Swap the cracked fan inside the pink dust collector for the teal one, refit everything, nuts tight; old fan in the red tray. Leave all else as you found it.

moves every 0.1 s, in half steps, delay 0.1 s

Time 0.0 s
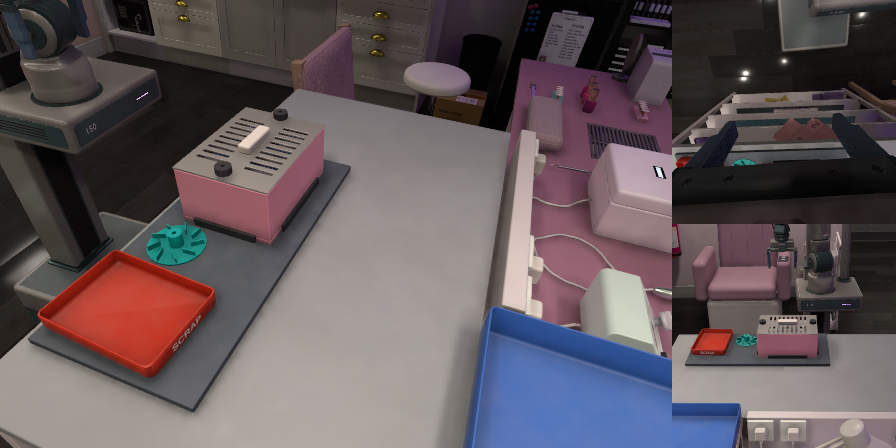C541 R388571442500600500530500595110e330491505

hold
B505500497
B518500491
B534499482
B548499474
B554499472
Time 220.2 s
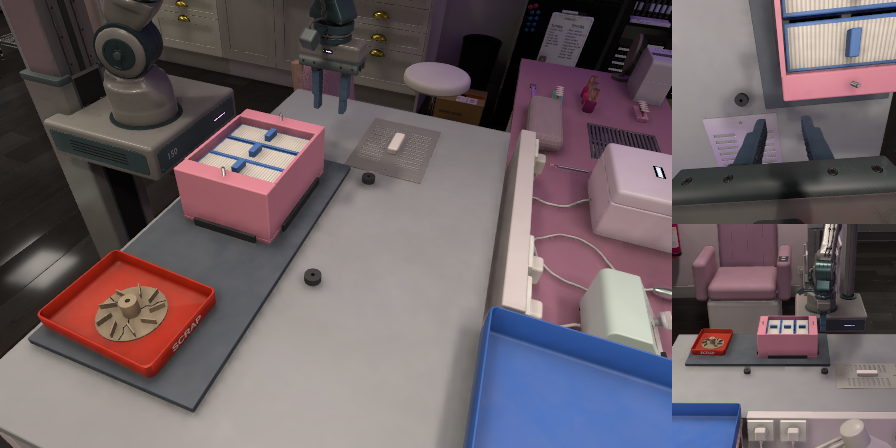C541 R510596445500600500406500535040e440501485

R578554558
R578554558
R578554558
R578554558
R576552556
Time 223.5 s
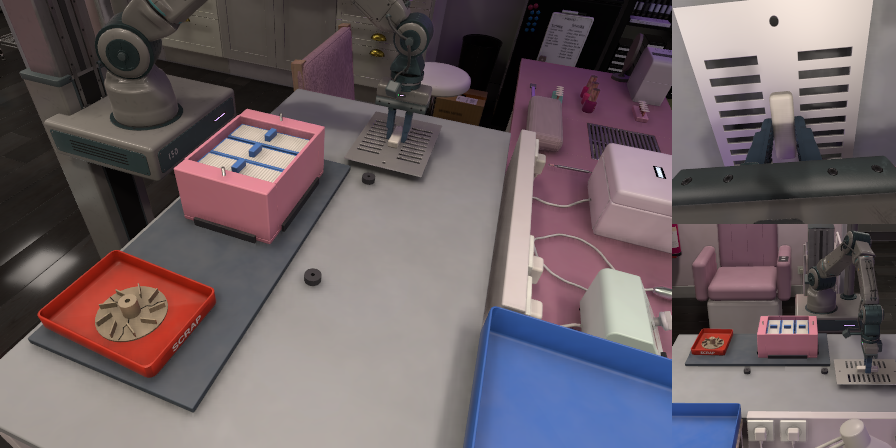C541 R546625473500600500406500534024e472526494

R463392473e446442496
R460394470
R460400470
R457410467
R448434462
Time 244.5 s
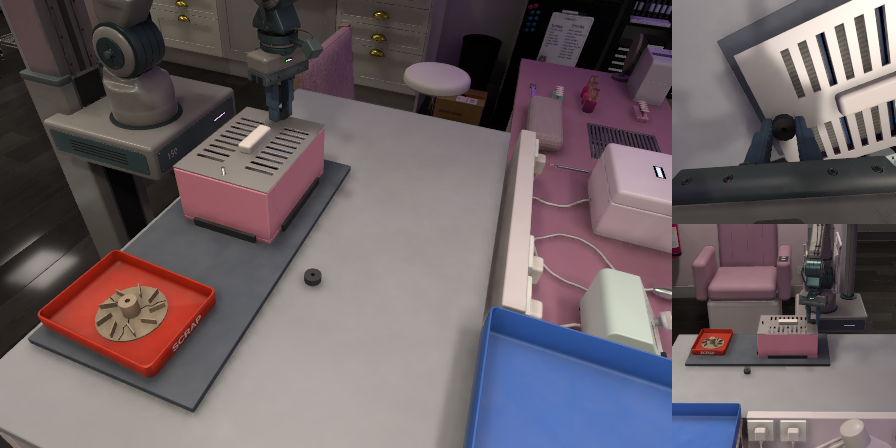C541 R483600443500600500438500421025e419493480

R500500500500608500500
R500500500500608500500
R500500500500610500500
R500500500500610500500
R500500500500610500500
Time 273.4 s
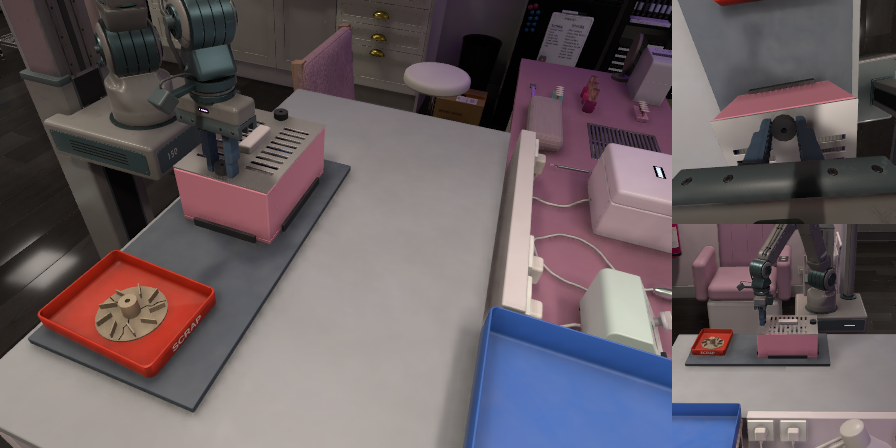C541 R465600394500600500420500560027e420499457

R499500501500610500500
R499500501500610500500
R499500501500610500500
R499500501500610500500
R499500501500610500500
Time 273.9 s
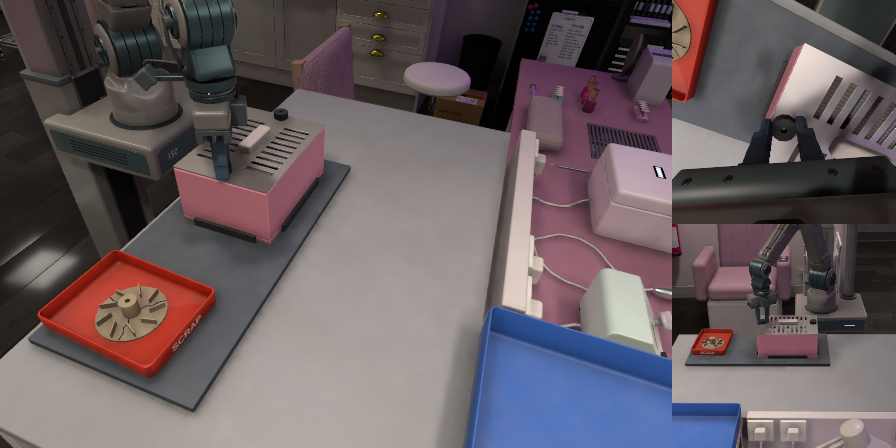C541 R465600394500600500496500600027e422499458

R499500501499610501500
R499500501499610501500
R499500501499610501500
R499500501499610501500
R499500501499610501500
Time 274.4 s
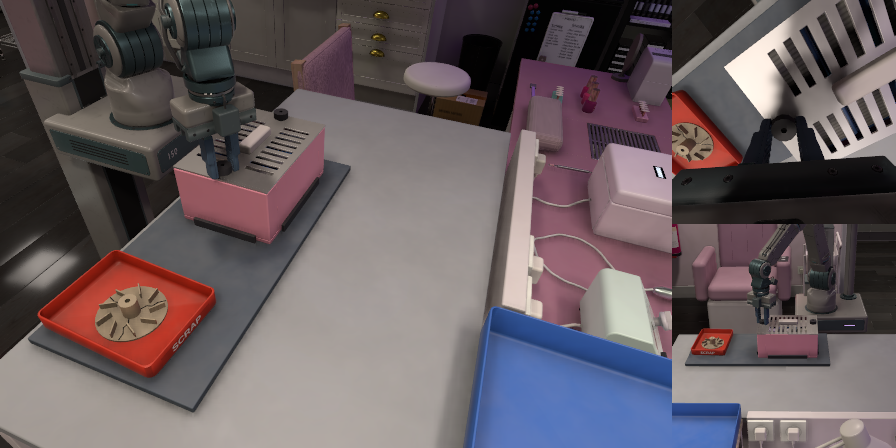C541 R465600394500600500587500550027e426499461

R499500501499610501500
R499500501499610501500
R499500501499610501500e524504515
R499500501500610503500
R500500503501610501500
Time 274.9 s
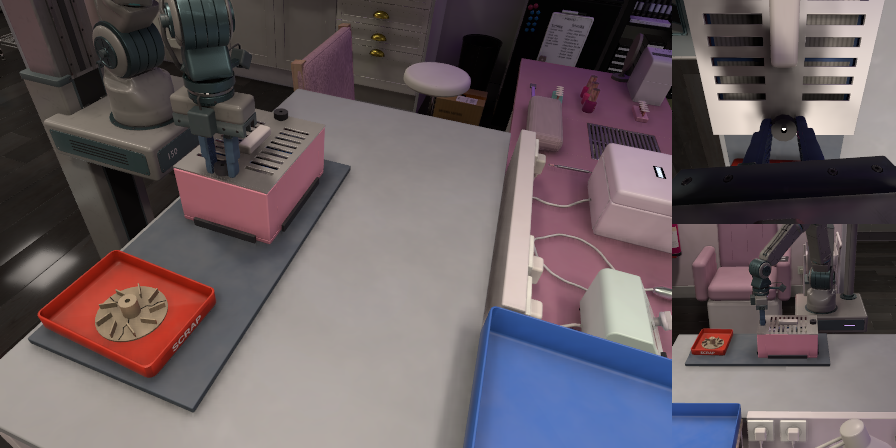C541 R465600394501600500593499464027e430500464

R500500503501610501500
R500500503501610501500
R500500503501610501500
R499500501501610501500
R500500500501610501500
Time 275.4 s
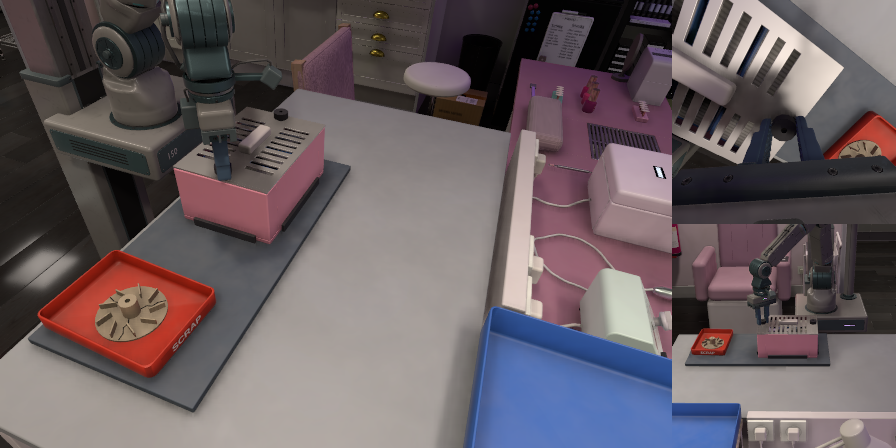C541 R465600394500600499521499402027e435501467

R500500500501610501500
R500500500501610501500
R500500500500604500500
R500500500500566500500
R500500500500526500500
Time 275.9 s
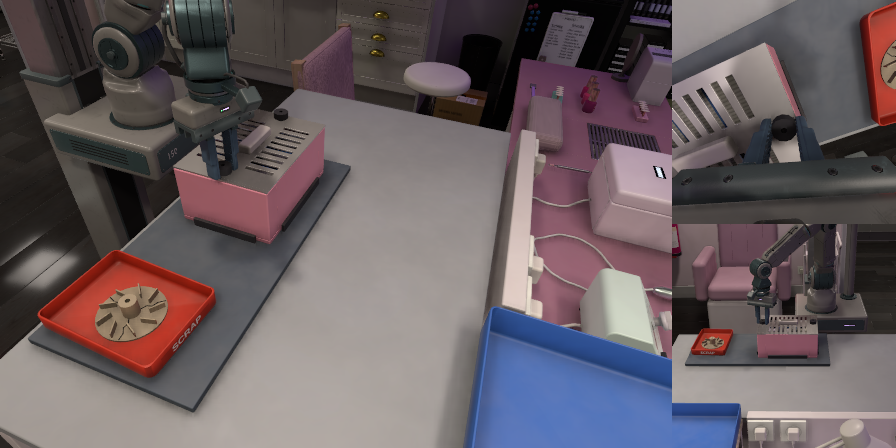C541 R465601394500600499433499425027e443504471

hold
hold
R500500500500500500510
hold
hold
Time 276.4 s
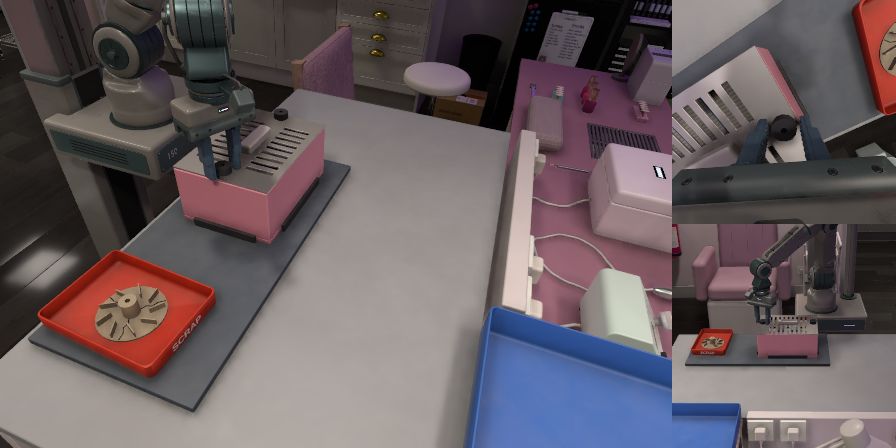C541 R465601394500600499430499429037e444504471

hold
R500500500500492500500
R500500500500456500500
R500500500501416501500
R500500500501394499500
R500500500501390499500
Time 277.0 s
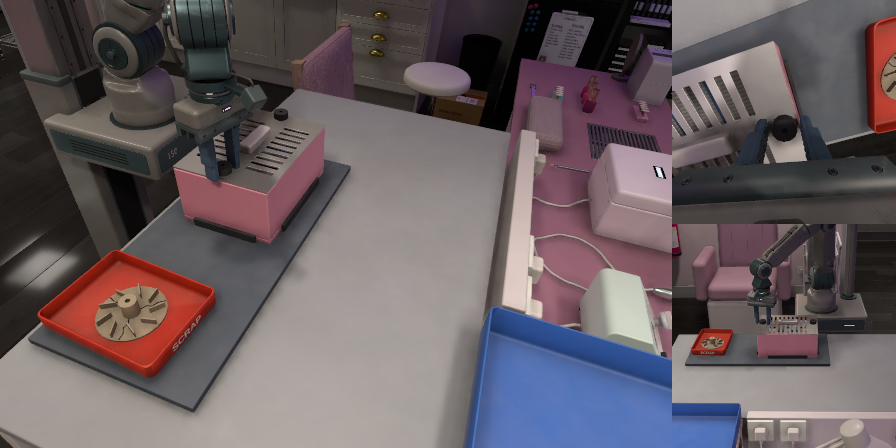C541 R465601395500600499454499411037e441503470

R499498501500390500500
R500498500500390500500
R500500500500390500500
R500500500500390500500
R500500500500390500500
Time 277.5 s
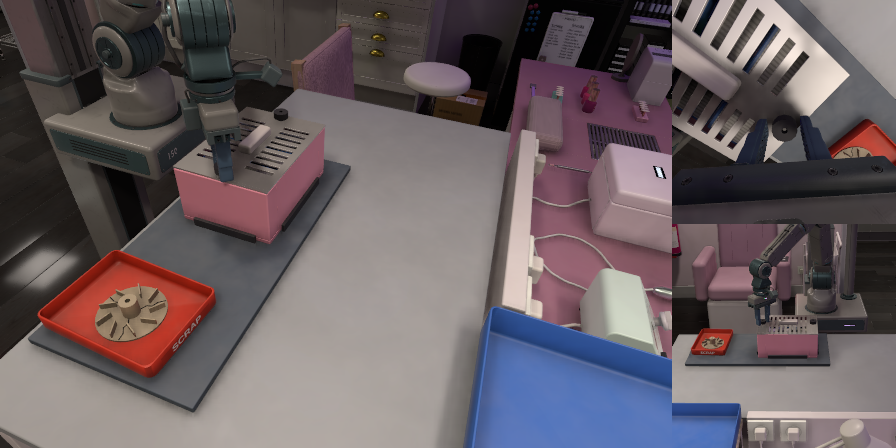C541 R465601394500600500558500418037e433501465

R500500500500390500500
R500500500500390500500
R500500500500390500500
R500498500501390501500
R500498500501390501500
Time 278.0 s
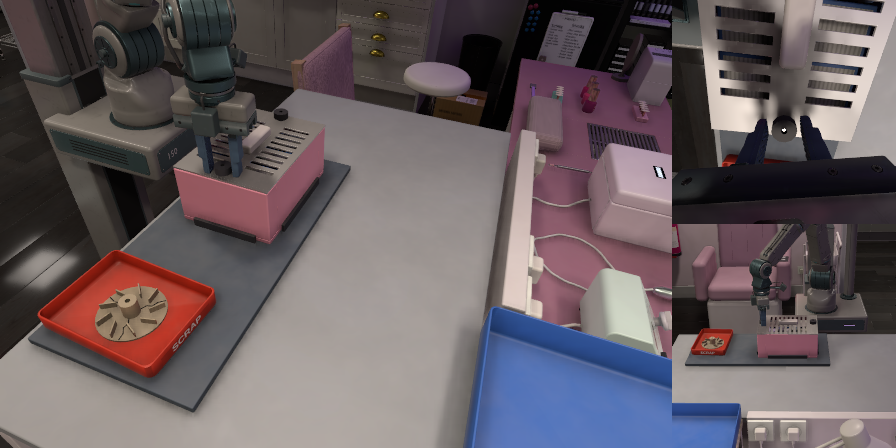C541 R465601395500600499600500493037e429500463

R500500500500390500500
R499500501500390500500
R500500500500392500500
R500500500500390500500
R500500500501390499500
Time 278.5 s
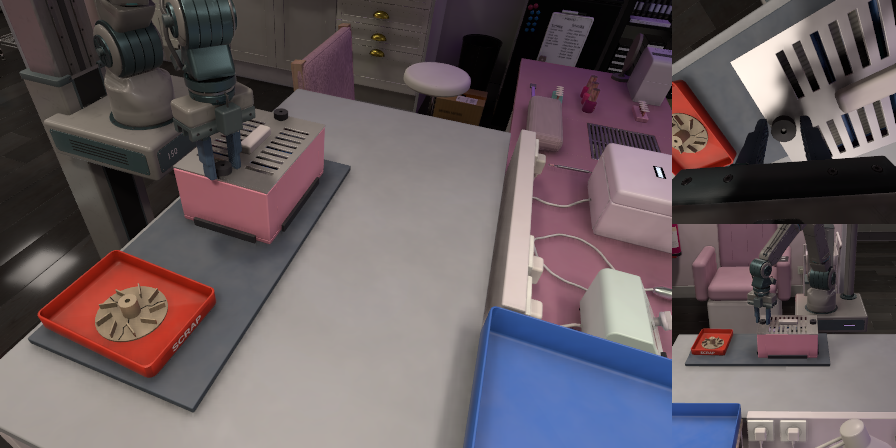C541 R465600395500600499561501580037e425499461

R500500500500390500500
R500500500500390500500
R501500501500390500500
R500498500500390500500
R500498500500390500500
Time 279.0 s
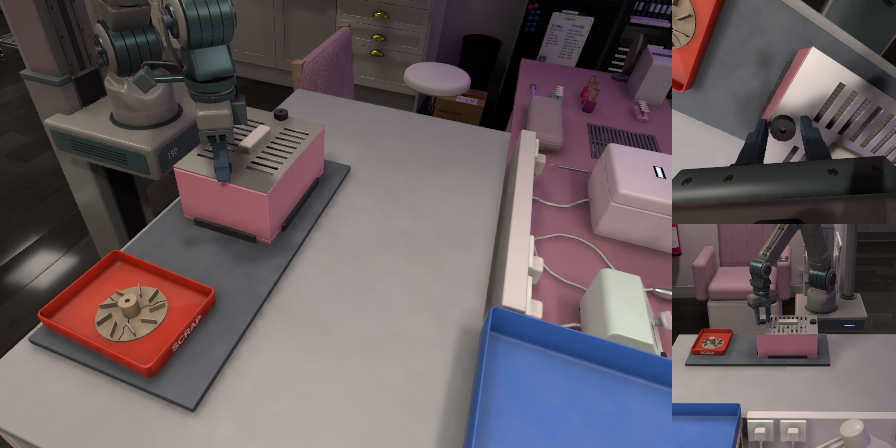C541 R465600395500600500467500594037e421499458

R500500500500390500500
R500500500500390500500
R499500499500390500500
R500500500500390500500
R500500500500390500500
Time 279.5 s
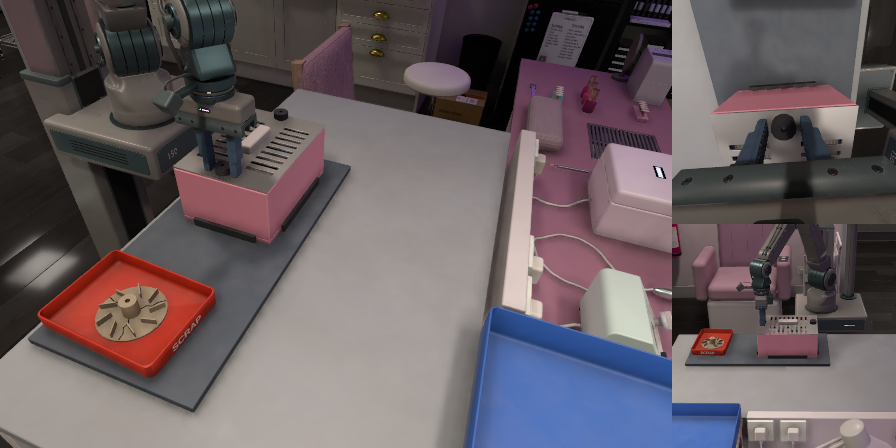C541 R465600395500600500403500524037e418499456

R500500500500398500500
R500500500500434500500
hold
hold
R500500500500500500463
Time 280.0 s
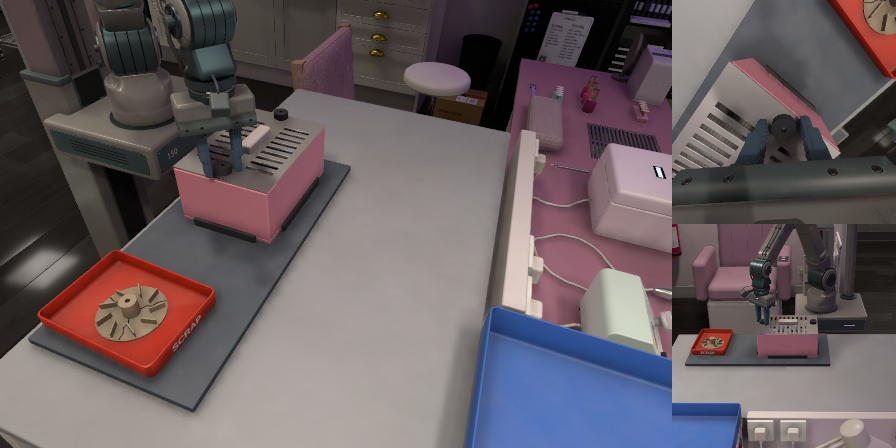C541 R465600394500600499410500457037e416499454

hold
hold
hold
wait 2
R500500500500544500500
R500500500500588500500
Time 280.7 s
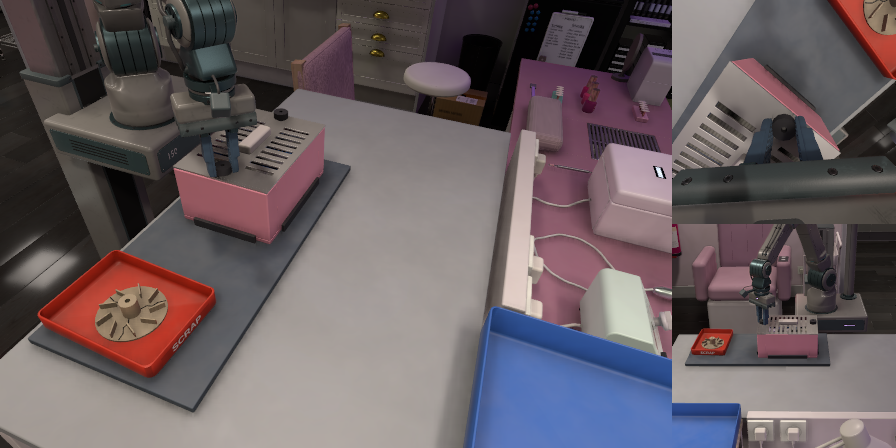C541 R465600394500600499410500456025e416499454

R500500500500610500500
R500500500500610500500
R500500500500610500500
R500500500500610500500
R500500500500610500500
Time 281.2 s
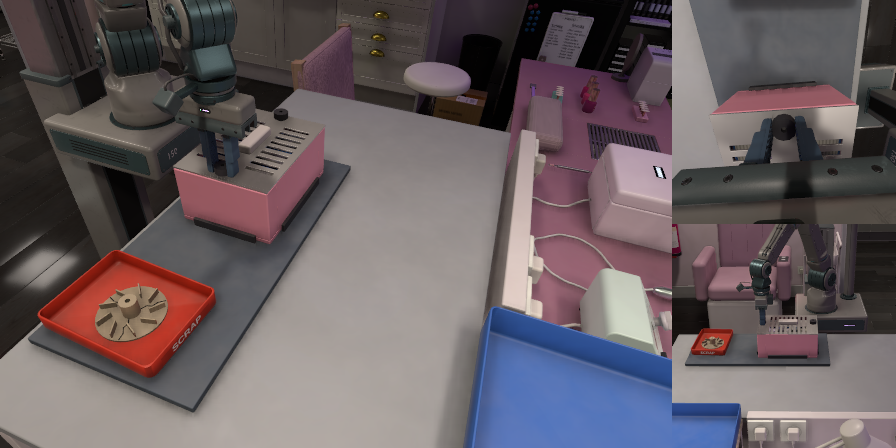C541 R465600394500600500410500543025e419499456

R499500501500610500500
R499500501500610500500
R499500501500610500500
R499500501500610500500
R499500501500610500500
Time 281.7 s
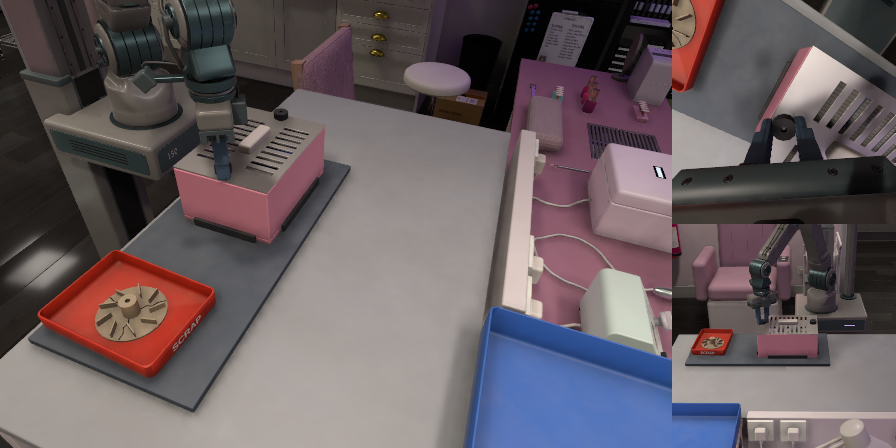C541 R465600394500600500486500599025e422499458

R499500501500610500500
R499500501499610501500
R499500501499610501500
R499500501500610500500
R499500501500610500500
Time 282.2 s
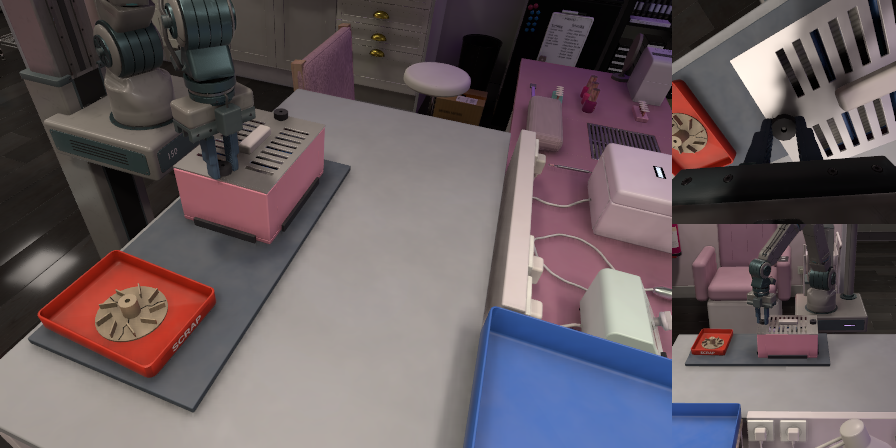C541 R465600394500600500575500566025e426499461

R499500501499610501500
R499500501500610500500
R499500501500610500500
R500500503501610501500
R500500503501610501500e526506516
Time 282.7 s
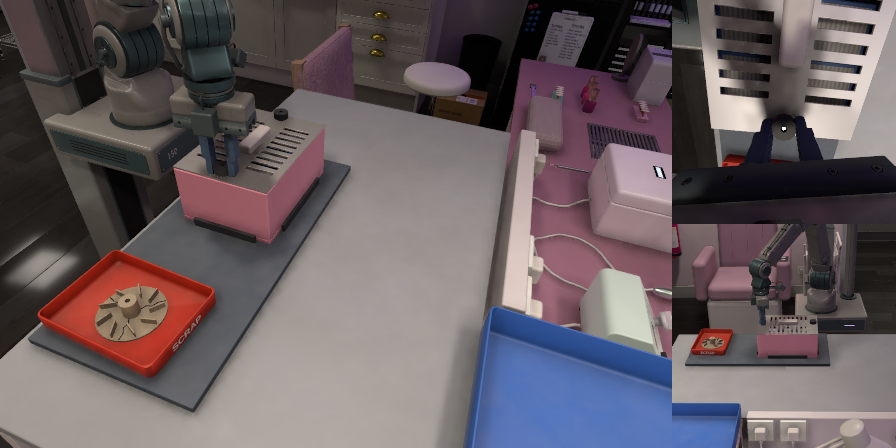C541 R465600394500600500593499464025e430500464

R500500503500610500500
R500500503501610501500
R500500503501610501500
R500500503501610501500
R501500501500612500500
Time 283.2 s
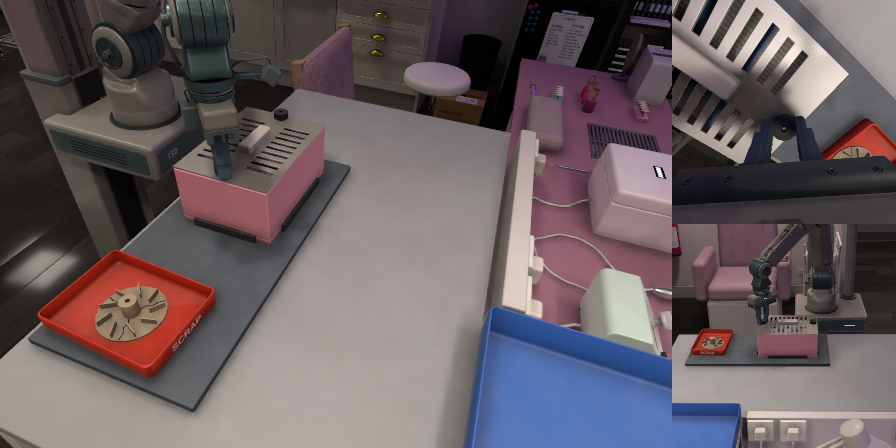C541 R465600394500600499531499405025e435501467

R500500500500612500500
R500500500500614500500
R500500500500608500500
R500500500500572500500
R500500500500534500500
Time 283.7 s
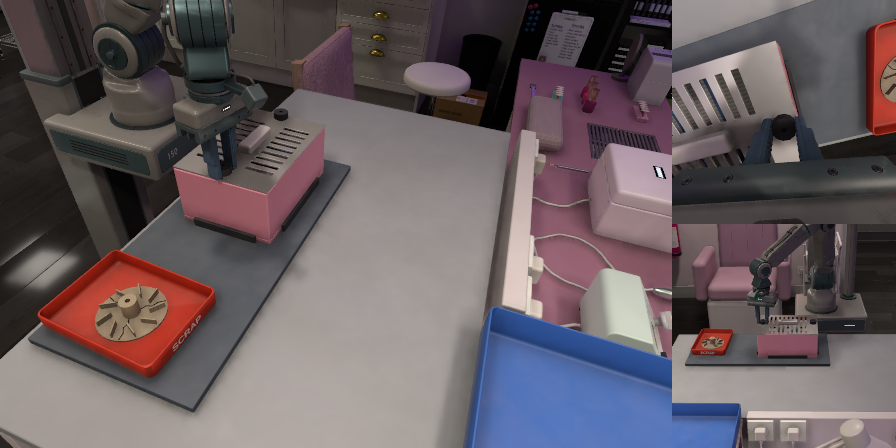C541 R465600394500600499441500419025e442504471

hold
hold
R500500500500508500513
hold
hold
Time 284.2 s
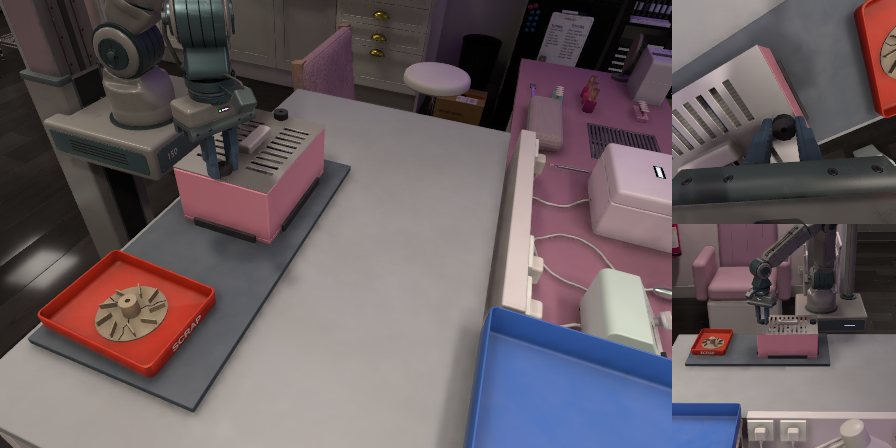C541 R465600394500600499432500427031e443504471

hold
hold
hold
R500480500
R497456500
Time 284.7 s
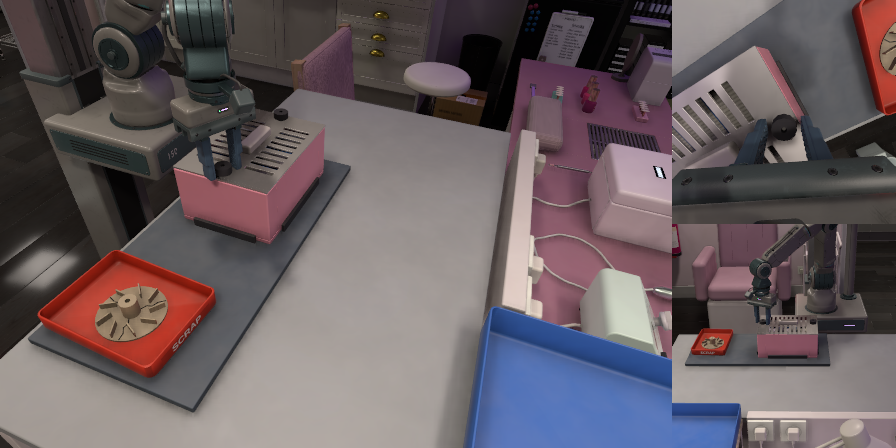C541 R465600394500600500430500429038e443504472

R489430500
R476416499
R460408495
R448410494
R445412494
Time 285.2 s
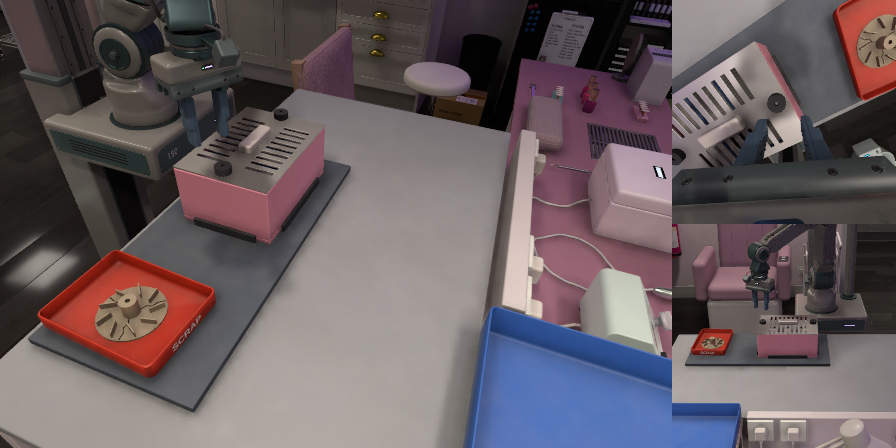C541 R460583394500600499430499429038e434499475

R446418496
R457436495
R470456496
R486476498
R494492500
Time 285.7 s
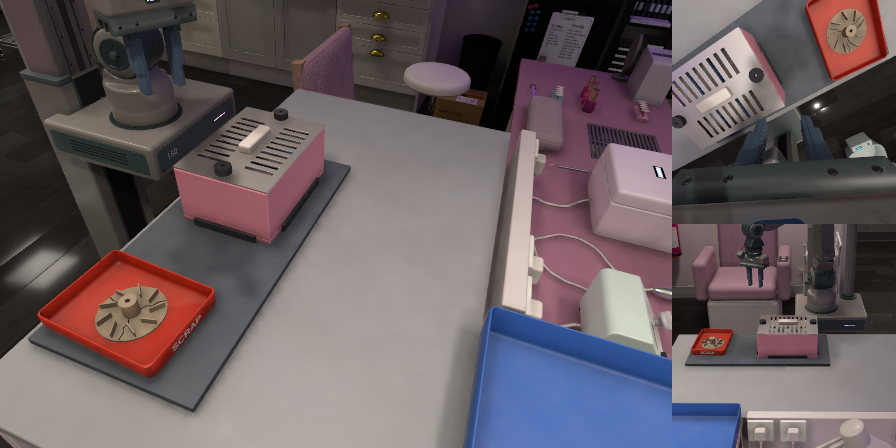C541 R448564393500600499430500429038e423495477

hold
hold
hold
hold
hold
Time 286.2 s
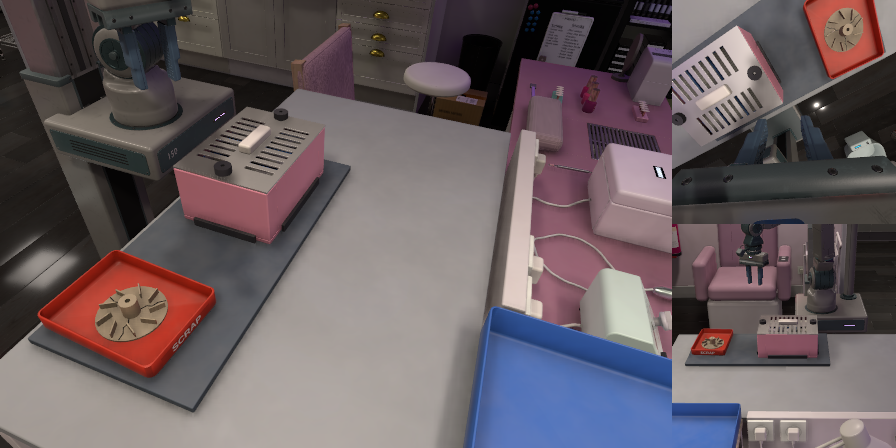C541 R448563393500600499430500429038e422495477

hold
hold
hold
hold
hold
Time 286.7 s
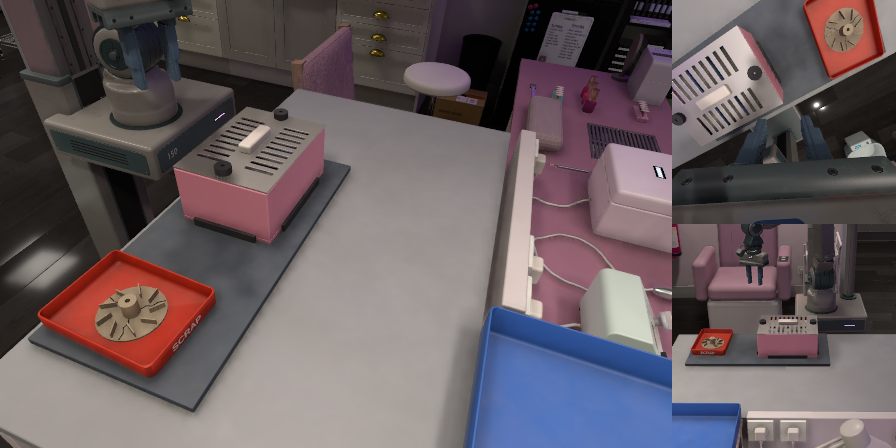C541 R448563393500600499430500429038e422495477

done
